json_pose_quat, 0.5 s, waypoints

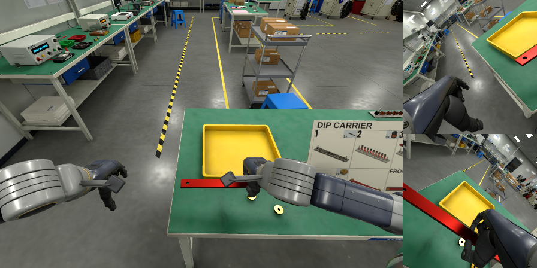R 395 -138 143, 1 0 -100, 100 1 1, 12, tips 17 28 107, 18 64 109, 6 45 62, -10 43 56, -22 41 51. L 361 228 173, 0 -3 -100, -100 0 0, 54, tips 15 -1 125, 15 -96 126, 6 -44 74, -10 -40 66, -21 -39 60. Base. Head 0 43. Camera 115 1 612, 73 0 -68, 0 -100 0
{"right": {"position": [0.395, -0.138, 0.143], "rotation": [0.006, 0.705, 0.709, 0.004], "gripper": 0.012, "thumb": [0.017, 0.028, 0.107], "index": [0.018, 0.064, 0.109], "middle": [0.006, 0.045, 0.062], "ring": [-0.010, 0.043, 0.056], "little": [-0.022, 0.041, 0.051]}, "left": {"position": [0.361, 0.228, 0.173], "rotation": [0.011, 0.709, -0.705, 0.012], "gripper": 0.054, "thumb": [0.015, -0.001, 0.125], "index": [0.015, -0.096, 0.126], "middle": [0.006, -0.044, 0.074], "ring": [-0.010, -0.040, 0.066], "little": [-0.021, -0.039, 0.060]}, "base": [0.000, 0.000, 0.000], "head": [0.000, 0.749]}

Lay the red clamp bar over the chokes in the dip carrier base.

{"right": {"position": [0.396, -0.138, 0.143], "gripper": 0.000, "thumb": [0.018, 0.040, 0.099], "index": [0.021, 0.046, 0.099], "ring": [-0.011, 0.043, 0.056], "little": [-0.021, 0.041, 0.051]}, "left": {"position": [0.381, 0.152, 0.179], "rotation": [0.079, 0.704, -0.701, 0.083], "gripper": 0.037, "thumb": [0.015, -0.011, 0.124], "index": [0.015, -0.083, 0.125]}, "head": [0.002, 0.750]}
